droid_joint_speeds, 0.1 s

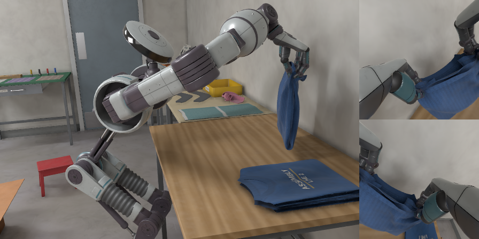R joints 153 36 -86 100 79 -89 64, 779 -61 370, 3 1 -100, 100 -1 3, 0, tips 22 45 153, 30 64 155, 8 62 155. L joints 145 43 -75 102 -104 93 -124, 778 144 368, 3 0 -100, -100 0 -3, 0, tips 23 -46 153, 31 -67 155, 3 -60 154. Torso joints 267. Base. Camera 678 -1487 608, -24 93 -28, 97 24 -5

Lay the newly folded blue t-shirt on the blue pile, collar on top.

[0.00, 0.00, 0.00, 0.00, 0.00, 0.00, 0.00, 1.00, 0.000, 0.000, 0.000, 0.000, 0.000, 0.000, 0.000, 0.000, 0.000, 0.00, 0.00, 0.00, 0.00, 0.00, 0.00, 0.00, 1.00, 0.000, 0.000, 0.000, 0.000, 0.000, 0.000, 0.000, 0.000, 0.000, 0.000, 0.000, 0.000, 0.00]
